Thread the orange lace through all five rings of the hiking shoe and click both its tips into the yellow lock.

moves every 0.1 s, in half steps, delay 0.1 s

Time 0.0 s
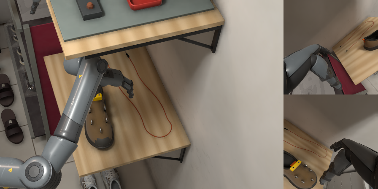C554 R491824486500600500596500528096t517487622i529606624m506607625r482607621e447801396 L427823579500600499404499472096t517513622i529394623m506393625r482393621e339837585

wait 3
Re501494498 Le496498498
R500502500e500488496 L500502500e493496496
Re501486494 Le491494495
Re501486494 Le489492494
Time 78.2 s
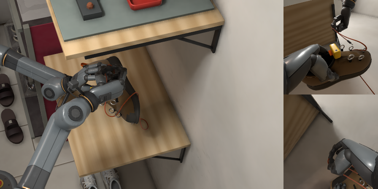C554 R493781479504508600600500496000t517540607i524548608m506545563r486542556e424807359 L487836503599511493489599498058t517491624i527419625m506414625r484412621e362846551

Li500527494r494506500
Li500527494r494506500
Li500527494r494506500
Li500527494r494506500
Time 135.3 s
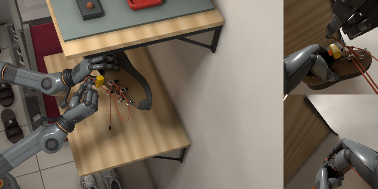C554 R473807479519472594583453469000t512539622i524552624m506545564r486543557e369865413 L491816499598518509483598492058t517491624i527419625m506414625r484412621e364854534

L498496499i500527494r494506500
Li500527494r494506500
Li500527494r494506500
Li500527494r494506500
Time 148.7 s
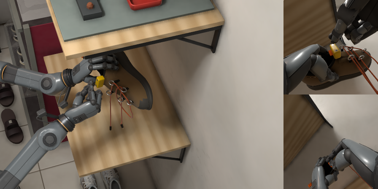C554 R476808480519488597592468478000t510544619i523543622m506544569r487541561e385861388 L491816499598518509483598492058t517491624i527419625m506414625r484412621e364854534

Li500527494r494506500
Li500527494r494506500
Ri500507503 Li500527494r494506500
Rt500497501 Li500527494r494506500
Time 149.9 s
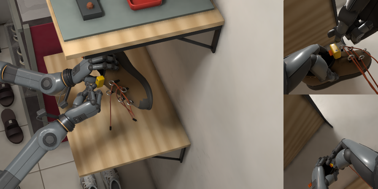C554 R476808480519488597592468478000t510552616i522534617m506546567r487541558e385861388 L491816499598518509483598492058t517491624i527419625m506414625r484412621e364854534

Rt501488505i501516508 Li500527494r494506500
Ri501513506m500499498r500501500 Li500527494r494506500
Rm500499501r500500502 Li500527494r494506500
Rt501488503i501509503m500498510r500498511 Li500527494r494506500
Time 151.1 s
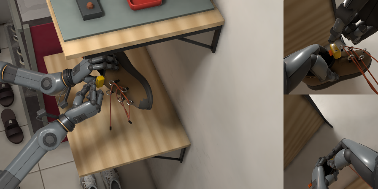C554 R476808480519488597592468478000t514540623i524552625m506544575r487540567e385861388 L491816499598518509483598492058t517491624i527419625m506414625r484412621e364854534

Rt503511495i499485493m500500498r500500498 Li500527494r494506500
Rt504523489i498473485m500500497r500500497 Li500527494r494506500
Rt503521490i498476487r500500497 Li500527494r494506500
Rt503512495i499486493m500500497r500500497 Li500527494r494506500
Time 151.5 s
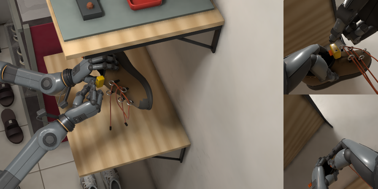C554 R476808480519488597592468478000t512546620i523542621m506544572r487540564e385861388 L491816499598518509483598492058t517491624i527419625m506414625r484412621e364854534

Rt504500500i500500501m500500497r500500497 Li500527494r494506500
Rt503492503i501508504m500500497r500500497 Li500527494r494506500
Rm500500497r500500497 Li500527494r494506500
Rm500500497r500501498 Li500527494r494506500
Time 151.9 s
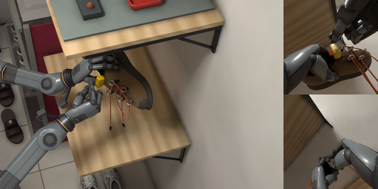C554 R476808480519488597592468478000t512545620i523543622m506544569r487540561e385861388 L491816499598518509483598492058t517491624i527419625m506414625r484412621e364854534

Rt502496501i500505502m500500498 Li500527494r494506500
Rm500499500r500501501 Li500527494r494506500
Rt502496501m500500501 Li500527494r494506500
Ri501506502 Li500527494r494506500
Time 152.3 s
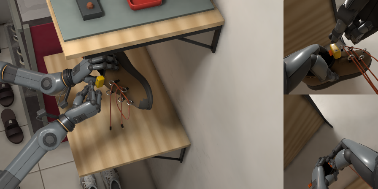C554 R476808480519488597592468478000t511545620i523543622m506544568r487541560e385861388 L491816499598518509483598492058t517491624i527419625m506414625r484412621e364854534

Rt501495501 Li500527494r494506500
Li500527494r494506500
Li500527494r494506500
Li500527494r494506500
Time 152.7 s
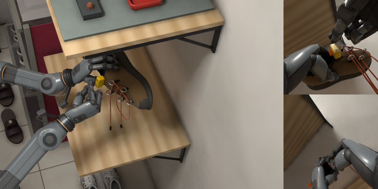C554 R476808480519488597592468478000t511544619i523542622m506544568r487541561e385861388 L491816499598518509483598492058t517491624i527419625m506414625r484412621e364854534

Rt501496501i501508503 Li500527494r494506500
Li500527494r494506500
Li500527494r494506500
Rt500496502 Li500527494r494506500
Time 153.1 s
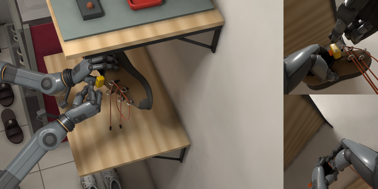C554 R476808480519488597592468478000t511544619i523542622m506544568r487541561e385861388 L491816499598518509483598492058t517491624i527419625m506414625r484412621e364854534

Rm500500501 Li500527494r494506500
Rt500495501i501508503 Li500527494r494506500
R495498497t500493501i501511504m500500502r500499502 Li500527494r494506500
R493498493t499487501i501518504m500500504r500499504 Li500527494r494506500
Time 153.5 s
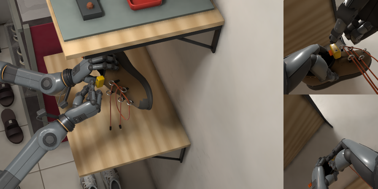C554 R476808479519488597592468478000t510539620i524550625m506544569r487541561e384861388 L491816499598518509483598492058t517491624i527419625m506414625r484412621e364854534

R491498489t502485502i502522503m500500505r500499505 Li500527494r494506500
R488498482i502518501m500500505r500500504 Li500527494r494506500
R483498475t504494501 Li500527494r494506500
R483500467i501504498m500500501 Li500527494r494506500
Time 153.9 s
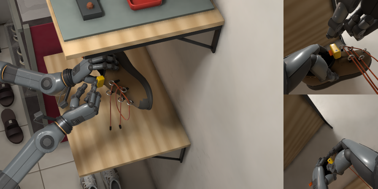C554 R474808476519488597592468478015t512525622i525569628m506544575r487540566e382861384 L491816499598518509483598492058t517491624i527419625m506414625r484412621e364854534

R489502459498500503500t502500501i500500498 L498498499i500527494r494506500
R499508454496502507500t502500501 Li500527494r494506500
R511514450493504510500i500498499 L500500500501502498500i500527494r494506500
R524520446490506515500 L502500501501504498500i500527494r494506500
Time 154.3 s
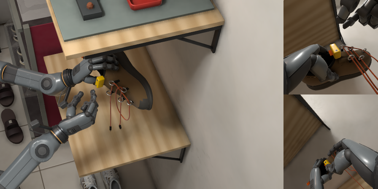C554 R474810466521492598593472478015t515524623i525568625m506544575r487541566e379856374 L491816499598518508483598492058t517491624i527419625m506414625r484412621e364853534

R537528443486508522500t501501500 L502502501498504499500i500527494r494506500
R546532441484508525500e535424410 L502504501498504499500i500527494r494506500
R548536445482508527500 L503504502501506498500i500527494r494506500
R546544451480510527500t501501500 L503504502499506497500i500527494r494506500
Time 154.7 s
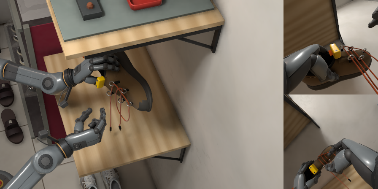C554 R483817454526507596596486475014t516525623i525568625m506544575r487541566e385841356 L492817499598518505482598493058t517491624i527419625m506414625r484412621e365852537

R538552465479510529500 L503504502498506499500i500527494r494506500
R528560480479510529500t501500500 L503506502500508500500i500527494r494506500
R517568492480510527500 L503506502501508498500i500527494r494506500
R511572502480510527500e540454490 L505506503499508497500i500527494r494506500
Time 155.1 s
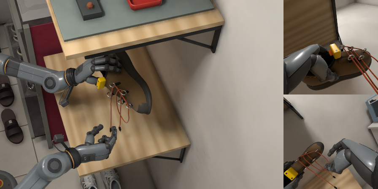C554 R490830449529527592595502469014t517525623i525568625m506544575r487541566e393827348 L493819500598518500482598494058t517491624i527419625m506414625r484412621e366850541

R507578507479510529500e545458496 L505506503498508499500i500527494r494506500
R505580511479510529500e546472506 L505508503498508499500i500527494r494506500
R504580512480508527500e545486515 L505506503499508497500i500527494r494506500
R503576514481508526500e543496521 L505506503501508498500i500527494r494506500
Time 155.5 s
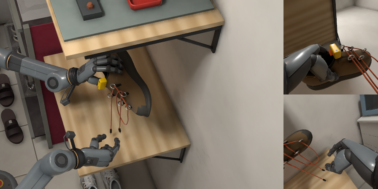C554 R492848451527546584591517461014t517525623i525568625m506544575r487541566e402821349 L495821500598517493483598495058t517491624i527419625m506414625r484412621e367846546

R505570518482508524500e542508527 L505506503500506500500i500527494r494506500
R508564524484506521500e539518535 L503504502500506500500i500527494r494506500
R510552533490504515500e534526539 L502502501i500527494r494506500
R511544538493502510500e530530541 L500500500499502497500i500527494r494506500
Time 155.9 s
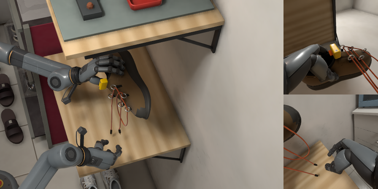C554 R494863456523558578585526455014t517525623i525568625m506544575r487541566e410825356 L496823500598518489482598496058t517491624i527419625m506414625r484412621e368843548

R510534543e525534543 Li500527494r494506500
R512526544e520532542 Li500527494r494506500
R510520540 Li500527494r494506500
R508514532 Li500527494r494506500
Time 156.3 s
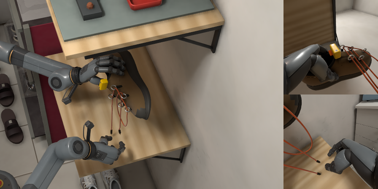C554 R497870465522560577584528454014t517525623i525568625m506544575r487541566e415832365 L496823500598517489482598496058t517491624i527419625m506414625r484412621e368843549

R504510519 Li500527494r494506500
R502506511 Li500527494r494506500
R499502504 Li500527494r494506500
Lt507449483i500527494r494506500
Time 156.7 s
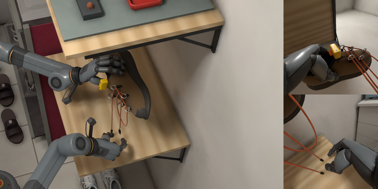C554 R498872468522560577584528454014t517525623i525568625m506544575r487541566e416834368 L496823500598517489482598496058t517491624i527419625m506414625r484412621e368843549

Li500527494r494506500
Li500527494r494506500
Li500527494r494506500
Li500527494r494506500
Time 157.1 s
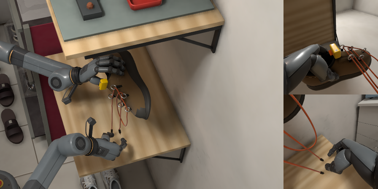C554 R498872468522560577584528454014t517525623i525568625m506544575r487541566e416834368 L496823500598517489482598496058t518491624i527419625m506415625r484412621e368843549

Li500527494r494506500
Li500527494r494506500
R499498502t500502500i500497500 Li500527494r494506500
R499496504i500496499 Lt505449483i500527494r494506500
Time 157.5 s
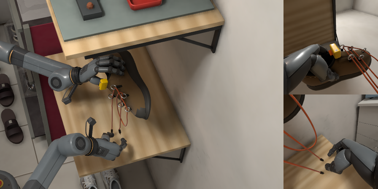C554 R498871468522560577584528454014t517525623i525567625m506544575r487541566e416834368 L496823500598517489482598496058t518491624i527419625m506415625r484412621e369843549

R500494507t501513497i499486496m500500498r500500499 Li500527494r494506500
R503490514t500502500i500498500m500499500r500500501 Li500527494r494506500
R504488519t500509498i499491498m500500499r500500499 Li500527494r494506500
R504490519t499496502i500506502m500500501r500500501 Li500527494r494506500
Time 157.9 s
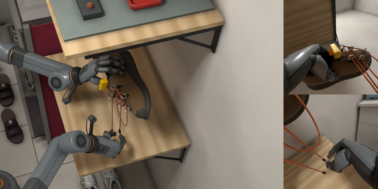C554 R498870471522560577584527454003t517532623i525560624m506543574r487541566e417834370 L496823500598517489482598496058t517491624i527419625m506414625r484412621e369843549

R502494518t500497501 Li500527494r494506500
R502496516 Li500527494r494506500
R502498508 Li500527494r494506500
Rt500499500 Li500527494r494506500
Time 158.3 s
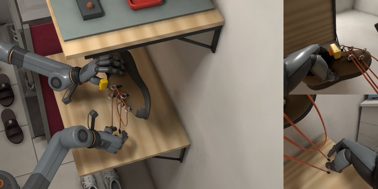C554 R499869474522560577584528454008t517529624i525564625m506544575r487541567e419835373 L496823500598517489482598496058t517491624i527419625m506414625r484412621e368843549

Li500527494r494506500
Li500527494r494506500
Li500527494r494506500
Rt500502500i500497500 Li500527494r494506500
Rt500505500i500495500 Li500527494r494506500
Ri500495500 Li500527494r494506500
Rt500504500i500494500 Li500527494r494506500
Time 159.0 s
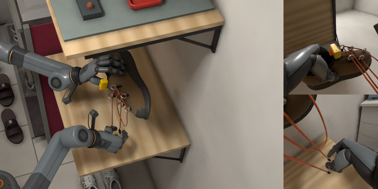C554 R499869474522560577584528454004t517532623i525561625m506544575r487541567e419835373 L496823500598517489482598496058t517491624i527419625m506414625r484412621e369843549

Rt500504500i500494500 Li500527494r494506500
Rt500504500i500494500 Li500527494r494506500
Rt500504500i500494500 Li500527494r494506500
Rt500502499i499496498 Li500527494r494506500
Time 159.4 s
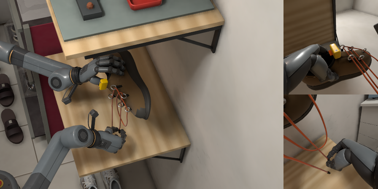C554 R499869474522560577584528454000t517535624i524556626m506544575r487541567e419835373 L496823500598517489482598496058t517491624i527419625m506414625r484412621e368843549

Rt501508497i499490495m500500498r500500498 Li500527494r494506500
Rt502514495i499486493m500500497r500500497 Li500527494r494506500
Rt503516494i499485493 Li500527494r494506500
Rt503515495m500500497r500500497 Li500527494r494506500
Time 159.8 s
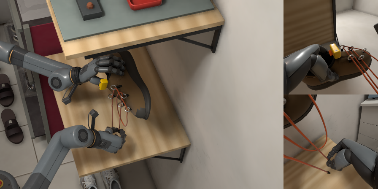C554 R499869474522560577584528454000t516537623i524553624m506544573r487541565e419835373 L496823500598517489482598496058t517491624i527419625m506414625r484412621e368843549

Rm500500497r500500497 Li500527494r494506500
Rm500500497 Li500527494r494506500
Rm500500497r500500497 Lt506449484i500527494r494506500
R499498502 Li500527494r494506500
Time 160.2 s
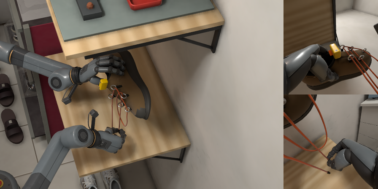C554 R499869474522560577584528454000t515537623i524553624m506544569r487541561e419835373 L496823500598517489482598496058t517491624i527419625m506414625r484412621e368843549

R498498503t505514496m500500497r500500497e489518509 Li500527494r494506500
Re471544522 Li500527494r494506500
R497498501t505514495m500500497r500501498e460556531 Li500527494r494506500
R499498502e459558537 Li500527494r494506500
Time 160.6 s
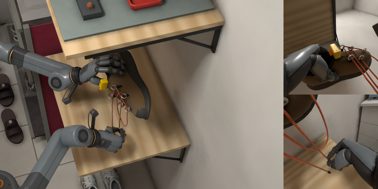C554 R499869474522560577584528454000t515537623i524553624m506544566r487541558e414843377 L496823500598517489482598496058t517491624i527419625m506415625r484412621e368843549

R498496503e457556544 Li500527494r494506500
Rm500501498r500501499e456552548 Li500527494r494506500
R499496502501500498500e455546554 Li500527494r494506500
Re454542559 Li500527494r494506500
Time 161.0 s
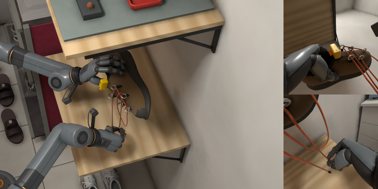C554 R499869474523560577584528454000t515538623i524553624m506545563r487542557e405854387 L496823500598517489482598496058t517491624i527419625m506415625r484412621e369843549

R499496502e455538564 Li500527494r494506500
Re458532568 Li500527494r494506500
R499496504501498498500e458526571 Li500527494r494506500
R497496501e465518561 Li500527494r494506500
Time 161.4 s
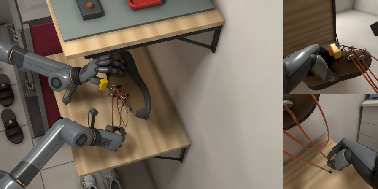C554 R499869474522560577584528454000t515538623i524553624m506545563r486542557e395861402 L496823500598517489482598496058t517491624i527419625m506415625r484412621e369843549

R493490496501500496500e478508522 L497496501i500527494r494506500
R489478488502500494500e492502480 L496492499498498499500i500527494r494506500
R481466478505500492500t506514495e489500459 L493490496498496499500i500527494r494506500
R473452468509498487500e475502457 L492488495500494500500i500527494r494506500
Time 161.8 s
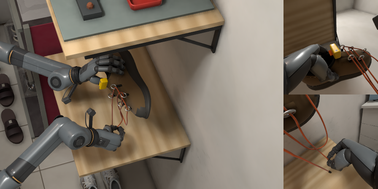C554 R497865472525558578586525454000t515537623i524553624m506545563r486542557e391862401 L496823500598517490482598496058t517491624i527419625m506415625r484412621e368844548

R463436461511496483500e461504458 L489484495500490500500i500527494r494506500
R459426456512496479500e455504456 L488484497498488499500i500527494r494506500
R459424456513496477500e452500456 L488484497498490499500i500527494r494506500
R461426460514496476500 L491484496498490499500i500527494r494506500
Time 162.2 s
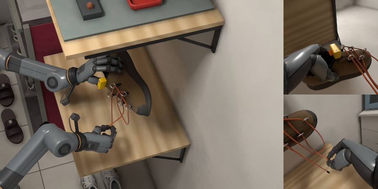C554 R489850463531547583590515458000t516537623i524553624m506545563r486542557e382863392 L494820500598518498482598494058t517491624i527419625m506415625r484412621e366849542

R466430468515496474500 L491486496499490497500i500527494r494506500
R471436479516494472500 L492488497501492498500i500527494r494506500
R479444491517494470500 L494488498500494500500i500527494r494506500
R484448499518496469500 L494490498498496499500i500527494r494506500
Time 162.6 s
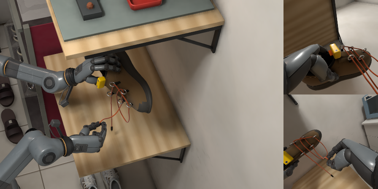C554 R483835458535531588593500463000t516537623i524553624m506545563r486542557e373862387 L492818500598519504482598493058t517491624i527419625m506415625r484412621e365851538

R485450505518496469500 L494492498498496499500i500527494r494506500
R486452507518494469500 L494492498499496497500i500527494r494506500
R487454508518494469500 L494492498501496498500i500527494r494506500
R486454510519494467500 L497492498500496500500i500527494r494506500
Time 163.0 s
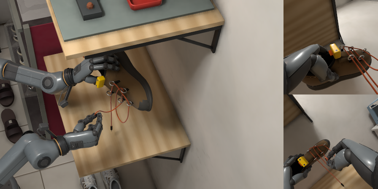C554 R480824460537511592592482465000t516537623i524553624m506545563r486542557e368863389 L491817500598518507482598493058t517491624i527419625m506415625r484412621e364853536

R485458516519494467500 L497494498i500527494r494506500
R482464520518496469500 L496496499i500527494r494506500
R480466527518496469500 L496496499499498497500i500527494r494506500
R478470533518494469500 L497496501i500527494r494506500
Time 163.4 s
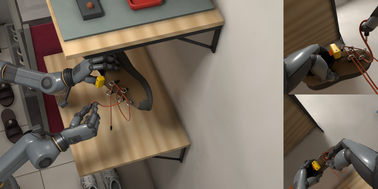C554 R477815464533490594587465465000t516537623i524553624m506545563r486542557e365864395 L491816500598519509482598492058t517491624i527419625m506415625r484412621e364853534

R479474536517494470500 Li500527494r494506500
R480478537515496474500 Li500527494r494506500
R483482537513496477500t502514495 Li500527494r494506500
R486486532510496485500 Li500527494r494506500
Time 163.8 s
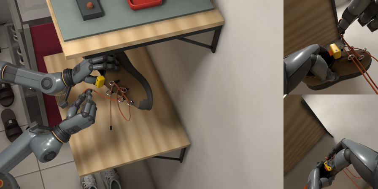C554 R472810472526474593580452464000t516537623i524553624m506545563r486542557e367865402 L491816500598518509482598492058t517491624i527419625m506415625r484412621e364853534

R491490525507498490500 Li500527494r494506500
R492494519 Li500527494r494506500
R496498514 Li500527494r494506500
R497498508 Li500527494r494506500
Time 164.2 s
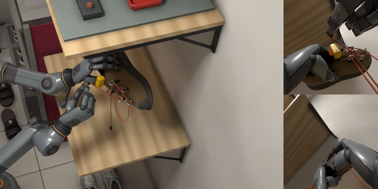C554 R471809477524470592578450463000t514538623i524553624m506545563r486542557e367865406 L491816499598518509482598492058t517491624i527419625m506415625r484412621e364853534

Li500527494r494506500
Li500527494r494506500
Li500527494r494506500
Li500527494r494506500
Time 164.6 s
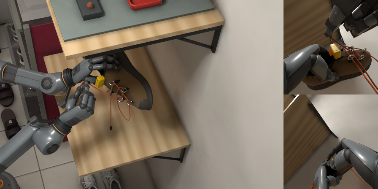C554 R471809477524470592578450463000t514538623i524553624m506545563r486542557e367865406 L491816499598518509482598492058t517491624i527419625m506415625r484412621e364853534

Li500527494r494506500
Li500527494r494506500
Li500527494r494506500
Li500527494r494506500
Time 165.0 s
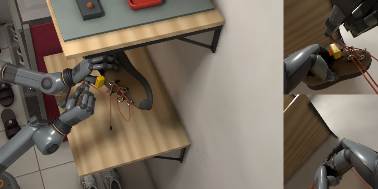C554 R471809477524470592578450463000t514538623i524553624m506545563r486542557e367865406 L491816500598518509482598492058t517491624i527419625m506415625r484412621e364853534

Li500527494r494506500
Li500527494r494506500
Li500527494r494506500
Li500527494r494506500
